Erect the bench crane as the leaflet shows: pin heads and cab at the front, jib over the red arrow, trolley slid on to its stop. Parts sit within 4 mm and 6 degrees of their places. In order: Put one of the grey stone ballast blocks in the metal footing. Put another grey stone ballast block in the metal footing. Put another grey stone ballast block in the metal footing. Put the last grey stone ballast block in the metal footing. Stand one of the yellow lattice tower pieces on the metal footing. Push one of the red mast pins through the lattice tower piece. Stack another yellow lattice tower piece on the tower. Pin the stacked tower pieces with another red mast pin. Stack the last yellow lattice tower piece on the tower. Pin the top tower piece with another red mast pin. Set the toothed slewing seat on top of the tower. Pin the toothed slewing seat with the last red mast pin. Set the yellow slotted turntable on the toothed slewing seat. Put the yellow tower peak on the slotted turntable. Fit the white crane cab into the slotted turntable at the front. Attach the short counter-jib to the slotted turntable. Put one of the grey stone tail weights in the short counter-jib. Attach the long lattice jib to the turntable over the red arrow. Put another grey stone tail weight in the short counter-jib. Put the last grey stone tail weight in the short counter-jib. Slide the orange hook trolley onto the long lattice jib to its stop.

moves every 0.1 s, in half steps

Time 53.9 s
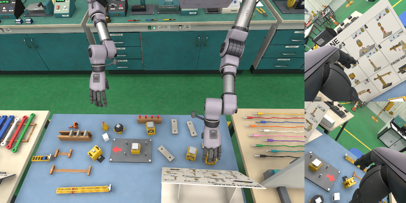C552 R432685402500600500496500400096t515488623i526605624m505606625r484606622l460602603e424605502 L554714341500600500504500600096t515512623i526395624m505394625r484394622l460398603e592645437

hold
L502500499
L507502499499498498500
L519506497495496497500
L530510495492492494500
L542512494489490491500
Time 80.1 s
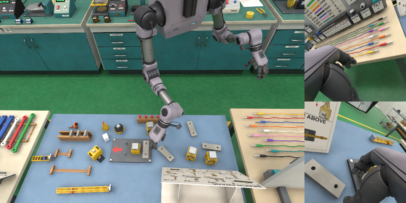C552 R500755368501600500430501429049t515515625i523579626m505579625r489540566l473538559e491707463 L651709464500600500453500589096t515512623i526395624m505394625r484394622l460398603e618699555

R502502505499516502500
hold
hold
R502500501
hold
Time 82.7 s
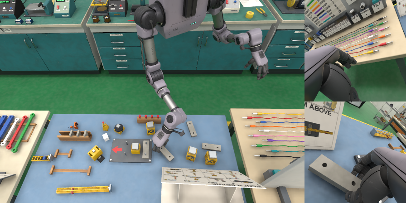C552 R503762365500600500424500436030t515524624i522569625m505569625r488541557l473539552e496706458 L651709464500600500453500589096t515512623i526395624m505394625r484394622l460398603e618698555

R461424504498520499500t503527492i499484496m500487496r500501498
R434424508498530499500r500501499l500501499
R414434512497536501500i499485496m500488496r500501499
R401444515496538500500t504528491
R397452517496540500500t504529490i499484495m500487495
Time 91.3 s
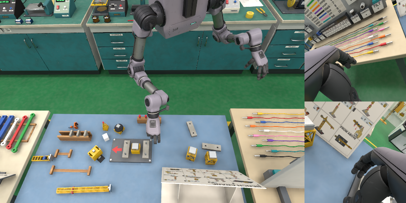C552 R499745374502600501503501400050t515514624i523579626m505579625r489540566l473538559e466706474 L651709464500600500453500589096t515512623i526395624m505394625r484394622l460398603e618699555

R546508507502462501500
R546508507500460500500
R546508507501460498500
R546508507500460500500
R545508506500462500500
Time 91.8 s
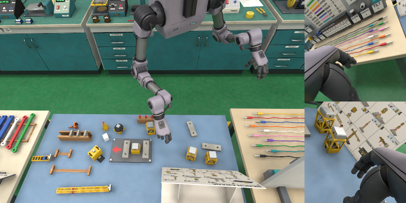C552 R511747376500600502538501407050t515514624i523579626m505579625r489540566l473538559e472707472 L651709464500600500453500589096t515512623i526395624m505394625r484394622l460398603e618699555

R545508509500462500500
R545508509500462500500
R545508509500460500500
R548508508501460498500
R546508507501462498500
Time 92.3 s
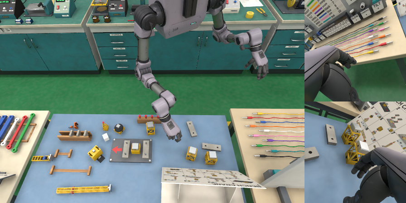C552 R523749378500600502567501426050t515514624i523579626m505579625r489540566l473538559e478708469 L651709464500600500453500589096t515512623i526395624m505394625r484394622l460398603e618699555

R545508509500462500500
R545508509500460500500
R546508507500460500500
R545508506500460500500
R544508508501462498500
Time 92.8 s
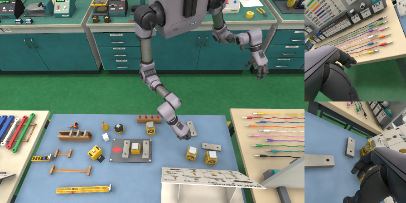C552 R534751380499600501589502454050t515514624i523579626m505579625r489540566l473538559e486708464 L651709464500600500453500589096t515512623i526395624m505394625r484394622l460398603e618699555

R545508509501462498500
R544508508500462500500
R546508507498460499500
R545508509499460497500
R543508510501462498500
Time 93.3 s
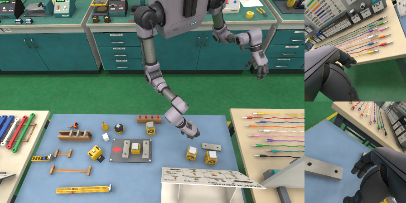C552 R546753382500600500599500487050t515514624i523579626m505579625r489540566l473538559e495706457 L651709464500600500453500589096t515512623i526395624m505394625r484394622l460398603e618699555

R541508509500464500500
R540506506500466500500
R536504506500470500500
R525504504500476500500
R514504503500484500500
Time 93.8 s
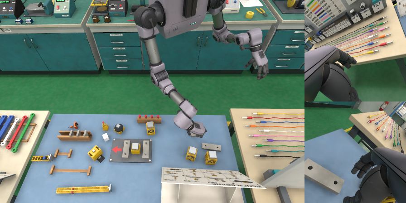C552 R555755383499600500599501516050t515514624i523579626m505579625r489540566l473538559e504703451 L651709464500600500453500589096t515512623i526395624m505394625r484394622l460398603e618699555

R508502502501492498500
hold
hold
hold
R496514511
R494530524499502502500
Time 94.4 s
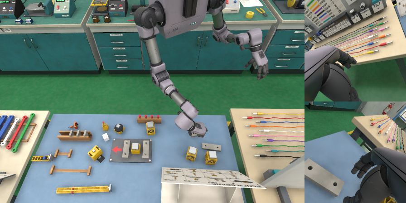C552 R556756384500600500598500519050t515514624i523579626m505579625r489540566l473538559e505702451 L651709464500600500453500589096t515512623i526395624m505394625r484394622l460398603e618698555

R493544530
R496546525t500502500i500498500m500499500
R498542512t500505500i499494500m500495500
R498534504t500509500i499491500m500492500
R499520502t500511500i499490499m500490500
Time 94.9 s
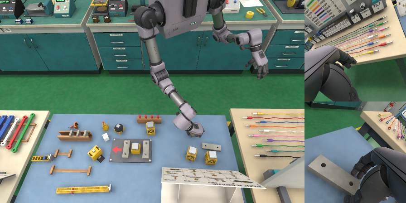C552 R555767389499600500598501519040t515519624i523574626m505574625r489540566l473538559e504704455 L651709464500600500453500589096t515512623i526395624m505394625r484394622l460398603e618698555

R500508500t500509500i499494500m500495500
Rt500498500i500500499
Rt502514496i499492498m500493497r500500499l500500499
Rt503531489i499483495m500486494r500500497l500500497
Rt505543481i498477493m500480492
Rt505541482r500500497l500500498
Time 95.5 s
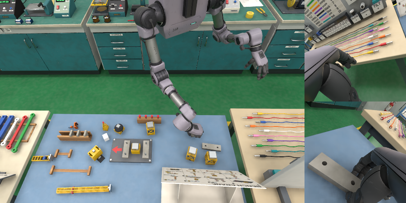C552 R555768389500600500598500518029t514525624i522569625m505569624r489540563l473538557e504704455 L651709464500600500453500589096t515512623i526395624m505394625r484394622l460398603e618698555

Rt505541482i498477493m500479492r500500497l500500498
Ri498477492l500500498
Rr500500497l500500498
R498498499t505537484i498479493m500482492l500501498
R498480499t505535486i498481494m500483493r500501497l500501498
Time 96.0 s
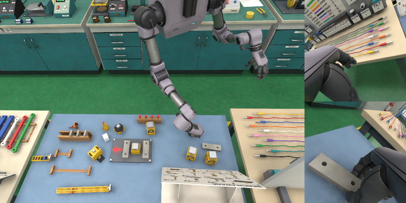C552 R555767389500600500598500518029t514524624i522569625m505569625r489540559l473538554e504704455 L651709464500600500453500589096t515512623i526395624m505394625r484394622l460398603e618698555

R495460497t505532488i499482495m500484494l500501498
R477444488501502498500t505531489i499483495m500485494r500501498l500501498
R454440475503504499500t504530489r500501499
R425452462504506500500t503529490m500486495r500501499l500501499
R406470451504506500500i499484495r500501499
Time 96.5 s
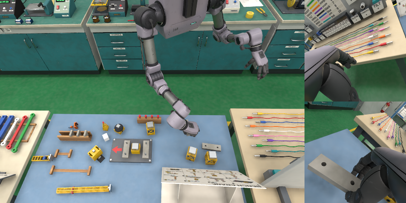C552 R544755384500600501599500515030t515524624i522569625m505569625r488542556l472540551e496704452 L651709464500600500454500589096t515512623i526395624m505394625r484394622l460398603e618698555

R398480449504508500500t503531489i499482495m500485495
R399478447502508501500t504533488m500485494
R403478447502508501500i498481494m500484494
R401480444503508499500
R399480443504508500500
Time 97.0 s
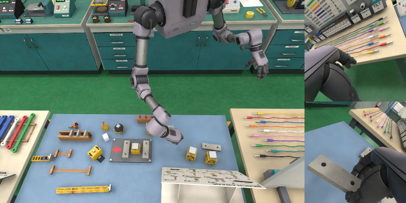C552 R518750370500600503600500508030t515524624i522569625m505569625r488543556l472540551e473699441 L651709464500600500454500589096t515512623i526395624m505394625r484394622l460398603e618698555

R399478443504508500500
R402480447502508501500
R398480449502508501500
R397482455502508501500
R398486458502510501500t504532488i499482494m500485494
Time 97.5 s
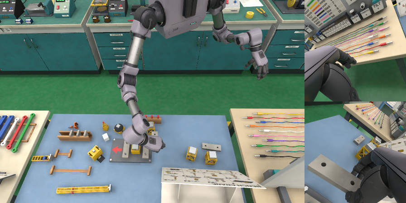C552 R492745358500600506600500501030t515524624i522569625m505569625r488543556l472540551e457688431 L651709464500600500454500589096t515512623i526395624m505394625r484394622l460398603e618698555

R412506466502510501500
R434528475500508500500
R464538487
R484538496t504534487m500484494
R498522499
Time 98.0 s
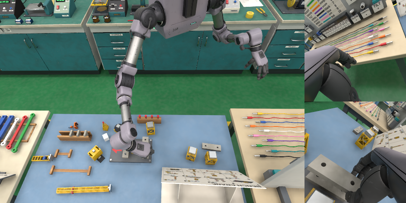C552 R479752353500600506600500497030t514524624i522569625m505569625r488543556l472540551e455683426 L651709464500600500453500589096t515512623i526395624m505394625r484394622l460398603e618698555

hold
hold
hold
R500500500
R500502500
R500504500503500499500
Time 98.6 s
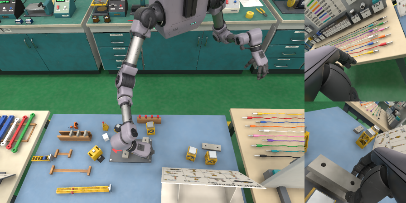C552 R480752353500600506600500497030t514524624i522569625m505569625r488543556l472540551e456684426 L651709464500600500453500589096t515512623i526395624m505394625r484394622l460398603e618698555

R500506500
R501506498503500499500
R500508500
R500508500
R500510500
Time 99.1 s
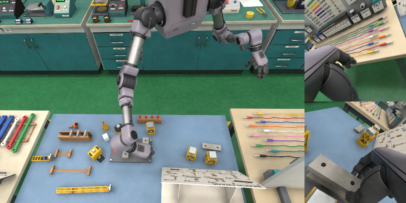C552 R480754354501600507600500497030t514524624i522569625m505569625r488543556l472540551e458683424 L651709464500600500453500589096t515512623i526395624m505394625r484394622l460398603e618698555

R501510498
R501510498
R500510500
R499510502
R500510500
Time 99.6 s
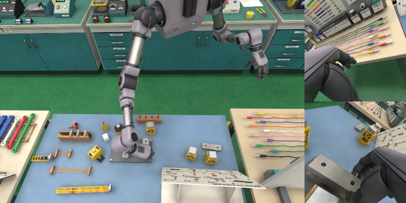C552 R480757354501600507600499497030t514524624i522569625m505569625r488543556l472540551e460683423 L651709464500600500453500589096t515512623i526395624m505394625r484394622l460398603e618698555

R500508500
R500510500
R500510500
R500510500
R500510500
